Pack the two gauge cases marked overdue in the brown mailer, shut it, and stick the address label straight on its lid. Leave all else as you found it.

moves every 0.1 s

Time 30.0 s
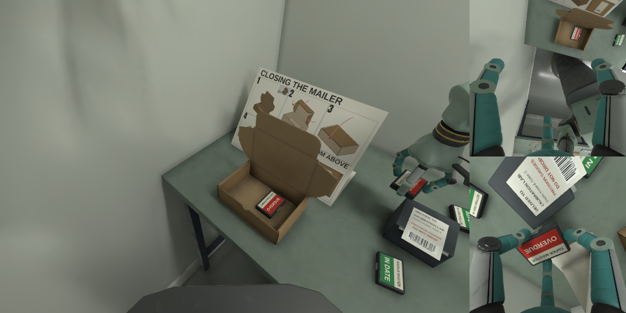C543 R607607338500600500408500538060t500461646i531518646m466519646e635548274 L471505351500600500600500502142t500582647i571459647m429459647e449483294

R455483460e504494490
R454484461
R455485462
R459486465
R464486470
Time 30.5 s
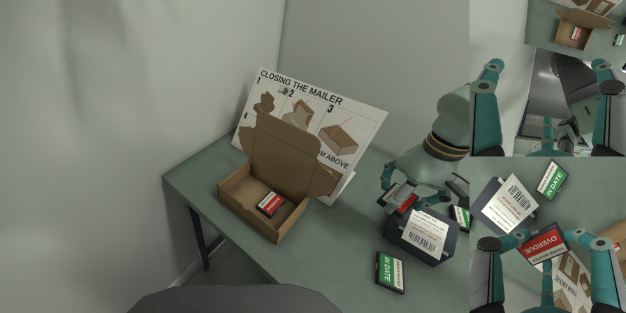C543 R588601322500600500408500538060t500461646i531518646m466518646e636546271 L471505351500600500600500502142t500582647i571459647m429459647e449483294

R473489477
R481492484i493493498
R490495491
hold
hold
hold
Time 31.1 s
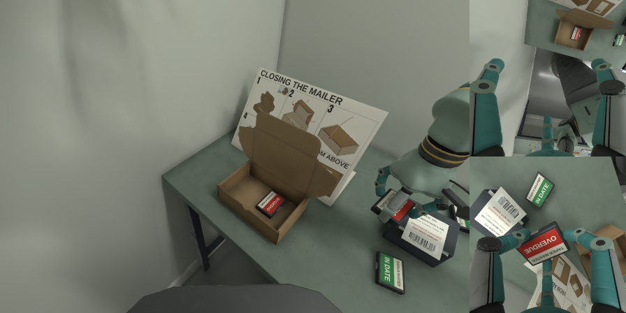C543 R582599317500600500408500538060t500461646i532518646m466518646e635546272 L471505351500600500600500502142t500582647i571459647m429459647e449483294

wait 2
R498498500
R498499500
L498500497
hold
Ri493495499
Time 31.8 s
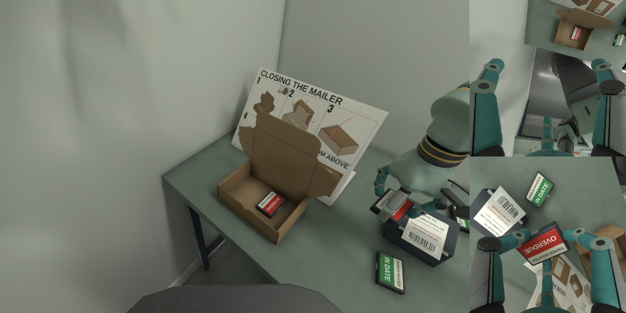C543 R582599318500600500408500538060t500461646i532518646m466518646e635546272 L471505351500600500600500502142t500582647i571459647m429459647e449483294

hold
hold
B499499495
B495494482
B490489464
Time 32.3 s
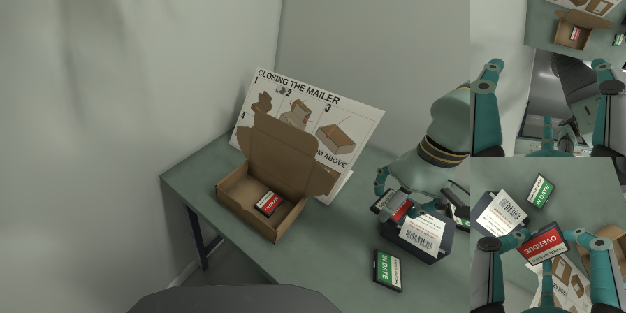C543 R582599318500600500408500538060t500461646i532518646m466518646e637546270 L471505351500600500600500502142t500582647i571459647m429459647e451483294

B486484449
B484481440
B483480439
B485482444
B488486456
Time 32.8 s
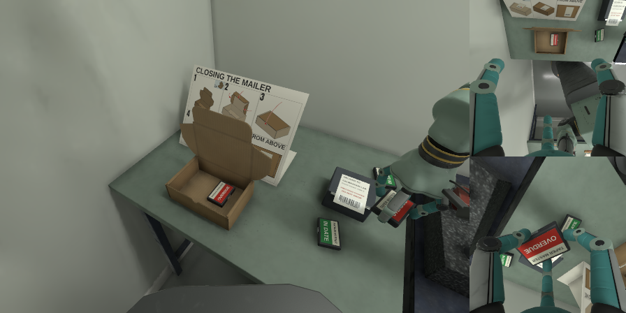C543 R581599318499600500408499538060t500461646i532518646m466518646e634546272 L471505351499600500600501502142t500582647i571459647m429459647e448483295

R493497502 B493492473
hold
hold
R497498501500500499500
Rt500510498i494495498
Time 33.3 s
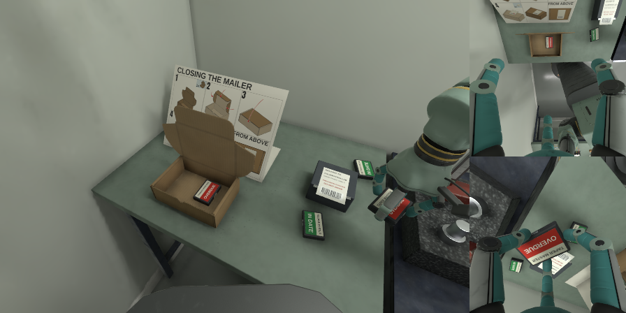C543 R581599318500600500407500538060t500461646i532518646m466518646e636546273 L470506352500600500600500502142t500582647i571459647m429459647e449483294

hold
hold
hold
hold
hold
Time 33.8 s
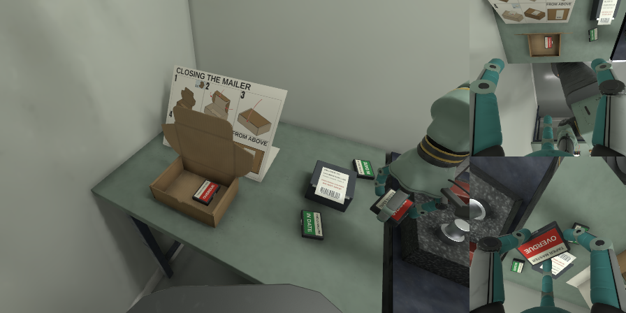C543 R582599318500600500408500538060t500461646i532518646m466518646e634546273 L471505351500600500600500502142t500582647i571459647m429459647e448483295

R497498500
hold
hold
R492498500500499500500 L498506499t500497500i498501500m502501500
R481499504500498500500 L494515503500500498500t500489500i490506500m510506500
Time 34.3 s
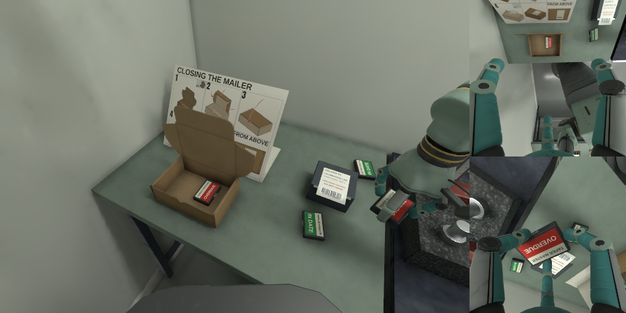C543 R582599318500600500408500538060t500461646i532518646m466518646e635546273 L471505351500600500600500502142t500582647i571459647m429459647e449483294

R463500509500496500500 L488530511500499497500t500488500i490506500m510506500
R448501514500494500500 L483542518501499495500t500490500i490506500m510506500
R436502516500493500500 L481550524501499494500t500493500i491505500m509505500
R432502517500493500500 L481552527501499493500t500494500i490506500m510506500
R431502515500493500500t500511498i495495498m509491498 L482552529501499493500t500495500i490505500m510505500
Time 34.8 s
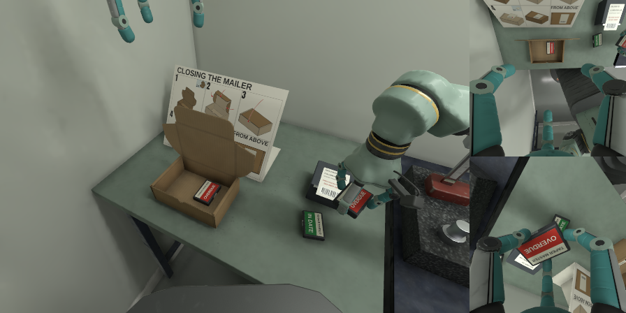C543 R560600324500600500405500530060t500461646i532518646m466518646e623545293 L465523360506600500600494503113t500566647i555468647m445468647e431490301

R431502514501492500500 L482551529501499493500t500494500i491505500m509505500
R431503512501492500500e442499550 L482550530501499493500t500493500i490506500m510506500
R430503511501492501500 L480550532501498494500t500492500i490506500m510506500
R430504511500492501500 L479550533501498494500t500492500i490506500m510506500
R430505511500492500500 L479551533501499494500t500492500i490506500m510506500
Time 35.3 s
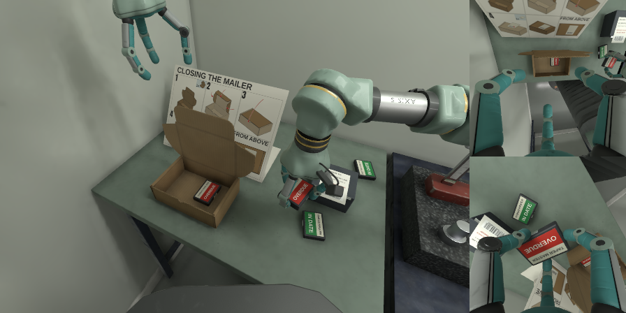C543 R533602330500600500402500520060t500461646i532518646m466518646e598545314 L459544373515599501599485504087t500557647i542476647m458476647e422506310

R430506512500492500500 L480552531502499494500t500492500i490506500m510506500
R431507513501492500500 L481553527502499494500t500492500i489506500m511506500
R433510517501493501500 L483555522501499494500t500489500i489506500m511506500
R435512522501492501500 L484556517501499494500t500488500i490506500m510506500
R439513528500492501500 L486554510501499494500t500488500i495503500m505503500
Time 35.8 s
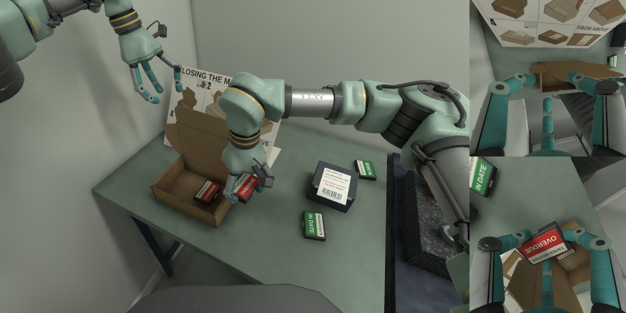C543 R501606338500600500400500507060t500461646i532518646m466518646e570548325 L451570387525597502597475506051t500541647i526485647m474485647e418523317

R443513533500492501500 L489549505501499495500t500487500i497502500m503502500
R450513534501493500500 L493537500501499496500t500496499i495503498m505503498
R457511532501494500500 L497524498t500488496i483510493m517510493
R469507525501496500500 L499511497t500497499i498501499m502501499
R481504517501497501500 Lt500489497i490506496m510506496
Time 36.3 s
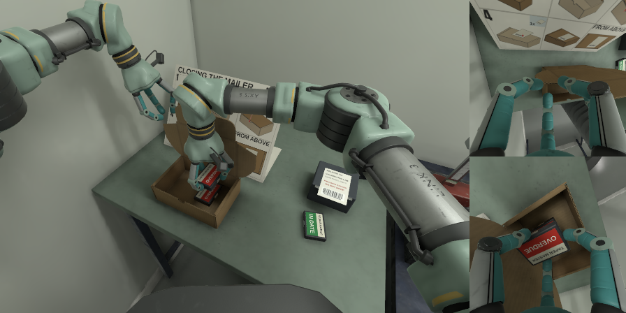C543 R479612352501600499400501497060t500461646i532518646m466518646e545550327 L447586388530595504595469507022t500526645i514492643m486492643e412533317

R492501508 Lt500500502i509495503m491495503
hold
R501498500
hold
hold
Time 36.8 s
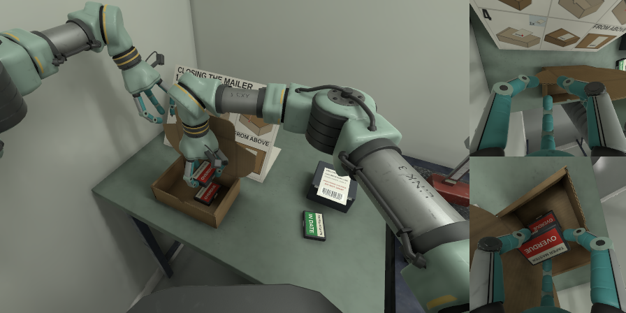C543 R476613354500600500400500495060t500461646i532518646m466518646e541550326 L447586389530595504595470506035t500526647i522487646m478487646e411533317

hold
hold
R502498498 L502498496
R504498498 L502497495
L502497495
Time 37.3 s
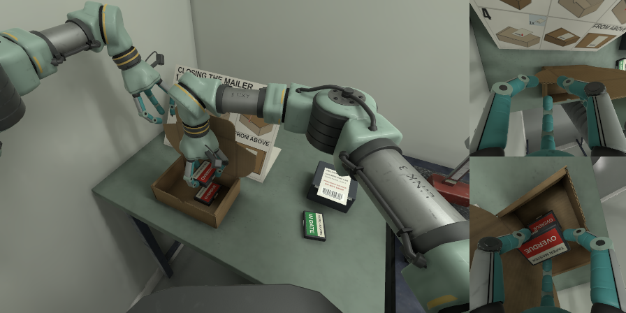C543 R477613354500600500400500495060t500461646i532518646m466518646e542550326 L447586388530595504595469506036t500526647i522487646m478487646e411533317

hold
hold
hold
R501516499
R501532499t499510498m509490497
R501541499
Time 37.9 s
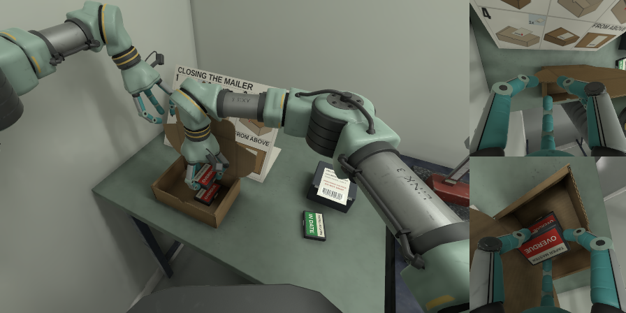C543 R477616355500600500400500495060t500461646i532518646m466518646e542554327 L447586388530595504595469507036t500526647i522487646m478487646e411532317

R501537499
R501530499
R501523499t500508498i497497499m507493498
R500513498t500503500i499499500m503498500
R501506498t500499500i501500500m499500500
